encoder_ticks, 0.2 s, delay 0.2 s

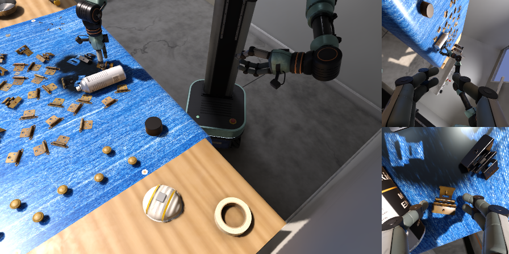R joints -4 43 64 -133 67 -38, 349 -570 816, 0 0 -100, -94 -33 0, 66, tips 0 -42 145, 12 41 147, -12 41 147. L joints 47 -2 36 66 -103 99, 567 2 1084, -30 -89 -34, 25 -41 88, 25, tips 0 22 145, 12 -20 147, -12 -20 147. Torso joints 878. Camera 1220 -107 1598, -59 -3 -81, -12 99 5
2007,2536,2773,539,2815,1611,66,0,-42,145,12,41,147,-12,41,147,2586,2020,2455,2802,876,3173,25,0,22,145,12,-20,147,-12,-20,147,878

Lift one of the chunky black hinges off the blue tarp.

2029,2514,2728,522,2796,1588,66,0,-42,146,12,40,147,-12,40,147,2586,2020,2455,2802,876,3173,26,0,22,146,12,-21,147,-12,-21,147,878
